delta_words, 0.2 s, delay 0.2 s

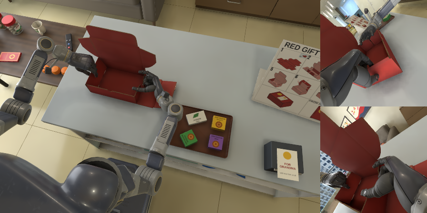R -140 880 508, -95 13 27, 28 0 96, 51, tips 23 2 125, 21 93 126, 6 44 73, -10 41 65, -21 40 58. L -364 894 554, 25 97 -5, -95 26 20, 4, tips 15 -33 123, 16 -59 124, 6 -46 63, -10 -43 56, -22 -42 51. Base. Camera 952, -4 92 39, 100 4 0

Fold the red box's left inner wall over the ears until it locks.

R left 2 down 10 near 1 tipnear 1 open 3t493498499i494501499m500500500r500500499l501500499 L right 1 down 13 away 2 tipnear 2 tipright 11 close 4t505481493i504519492m500501500r500501500l500500500 B500500500
